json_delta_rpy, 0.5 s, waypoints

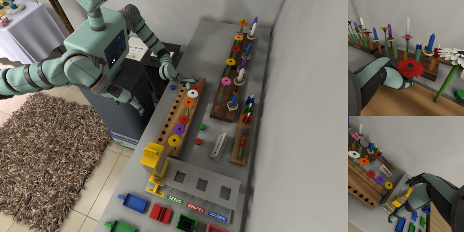R 429 -366 392, -2 6 -100, 100 -2 -2, 81, tips 13 -10 103, 18 89 104, 3 90 105. L 562 1 88, 56 -46 -69, -64 -77 0, 2, tips 13 -31 105, 18 -44 106, 3 -46 105. Base. Camera 743 -645 898, -25 48 -84, 93 36 -7

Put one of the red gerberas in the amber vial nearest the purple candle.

{"right": {"position": {"x": 0.0, "y": -0.1, "z": 0.0}, "rotation": {"roll": -0.1, "pitch": 0.0, "yaw": 0.0}, "thumb": {"thumb_x": 0.0, "thumb_y": 0.1, "thumb_z": 0.0}, "index": {"index_x": 0.0, "index_y": -0.1, "index_z": 0.0}}, "left": {"position": {"x": 0.0, "y": -0.7, "z": 14.7}, "grip": 0.00, "thumb": {"thumb_x": 0.8, "thumb_y": -6.7, "thumb_z": -2.2}, "index": {"index_x": -0.9, "index_y": 3.7, "index_z": -1.5}, "middle": {"middle_x": 0.9, "middle_y": 2.0, "middle_z": -0.8}}, "base": {"forward": 0.1, "left": 0.0, "turn_left": 0.0}}
